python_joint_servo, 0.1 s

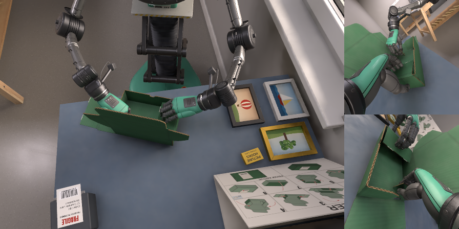R joints 47 32 -36 93 61 -63 -33, 585 -97 854, 23 4 -97, 46 88 14, 0, tips 15 42 124, 21 54 126, 3 53 125, -12 52 119, -28 50 109. L joints 47 27 -25 83 85 -80 -57, 552 94 884, 4 -30 -95, -15 94 -31, 59, tips 15 -11 124, 21 -84 125, 4 -85 125, -13 -84 122, -27 -84 109. Torso joints 225. Base. Camera 881 113 1626, -40 -3 -92, -8 100 0
right.servo_j([0.815, 0.564, -0.634, 1.631, 1.067, -1.096, -0.577])
right.gripper.move(0.000)
right.move_thumb(0.015, 0.042, 0.124)
right.move_index(0.021, 0.054, 0.126)
right.move_middle(0.003, 0.053, 0.125)
right.move_ring(-0.012, 0.052, 0.119)
right.move_little(-0.028, 0.050, 0.109)
left.servo_j([0.821, 0.474, -0.437, 1.449, 1.490, -1.393, -1.002])
left.gripper.move(0.059)
left.move_thumb(0.015, -0.011, 0.124)
left.move_index(0.021, -0.084, 0.125)
left.move_middle(0.004, -0.085, 0.125)
left.move_ring(-0.013, -0.084, 0.122)
left.move_little(-0.027, -0.084, 0.109)
torso.move(0.225)
base.move(0.000, 0.000, 0.000)

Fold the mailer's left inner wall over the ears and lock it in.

right.servo_j([0.811, 0.555, -0.638, 1.605, 1.078, -1.099, -0.577])
right.move_thumb(0.022, 0.080, 0.102)
right.move_index(0.019, 0.024, 0.110)
right.move_middle(0.004, 0.047, 0.122)
right.move_ring(-0.011, 0.045, 0.116)
right.move_little(-0.028, 0.046, 0.107)
left.servo_j([0.922, 0.417, -0.478, 1.281, 1.517, -1.478, -1.135])
left.gripper.move(0.056)
left.move_thumb(0.015, -0.015, 0.124)
left.move_index(0.021, -0.079, 0.125)
left.move_middle(0.004, -0.088, 0.125)
left.move_ring(-0.013, -0.079, 0.122)
left.move_little(-0.028, -0.081, 0.109)
